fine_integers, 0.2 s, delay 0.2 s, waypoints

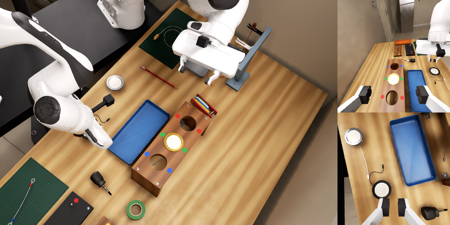R 447 -114 136, 3 44 -90, 100 -6 0, 13. L 583 154 330, 31 -89 -33, -95 -27 -16, 72. Camera 865 -366 1221, -24 38 -89, 68 72 12
44678,-11400,13554,-20300,-19123,-4759,1345,58267,15446,32968,16484,-14100,13280,7198

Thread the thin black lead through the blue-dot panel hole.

44335,-11761,12554,-20319,-19090,-4778,4000,58324,15382,32865,16539,-14155,13285,7199
